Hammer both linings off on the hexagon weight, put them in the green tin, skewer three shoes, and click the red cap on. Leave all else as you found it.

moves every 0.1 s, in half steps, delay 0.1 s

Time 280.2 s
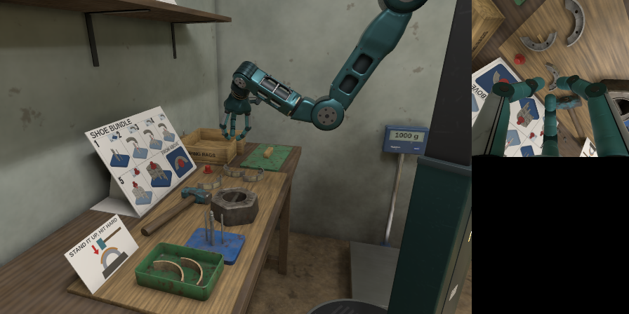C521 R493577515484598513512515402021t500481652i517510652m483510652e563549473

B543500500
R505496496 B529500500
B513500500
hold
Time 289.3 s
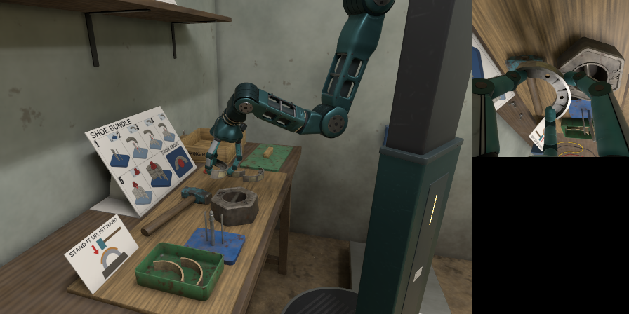C521 R485589468477597497547508412066t500454653i527516657m460523653e566555472

R497490444505462502500
R497490444505462502500
R496490442504462500500
R496490442505462497500
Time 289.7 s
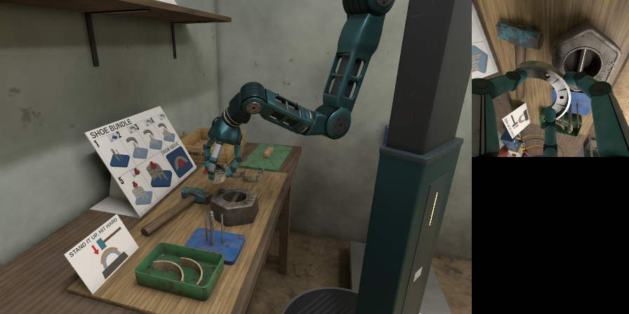C521 R484587456477597495570513430066t500454653i527516657m460523653e568555470

R496490442507462497500
R497492444507462497500
R497494444506462495500
R499494443507462492500
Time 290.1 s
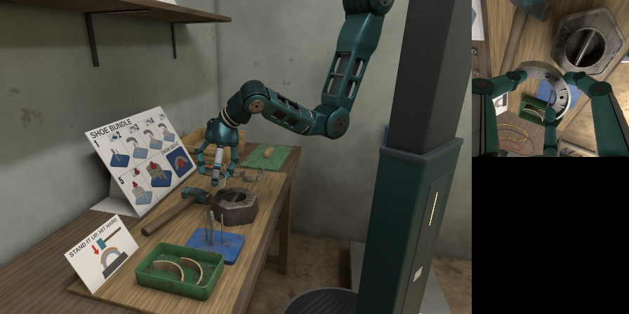C521 R484585443481598495587514453066t500454653i527516657m460523653e566554466

R497492444507462492500
R497494444509464491500
R497494444508464489500
R498494445507464488500
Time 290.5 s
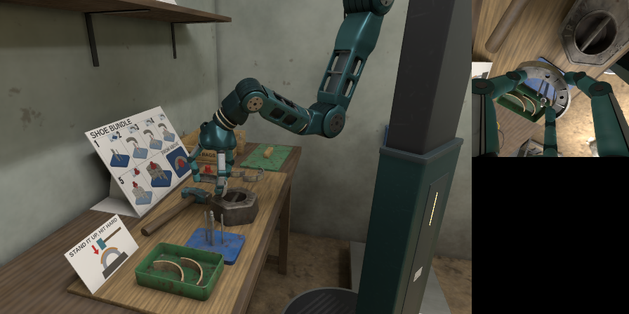C521 R483584431489599497597510479066t500454653i527516657m460523653e561552462

R498496445507464488500
R497496448508464489500
R497498448507464488500
R498504450506468488500
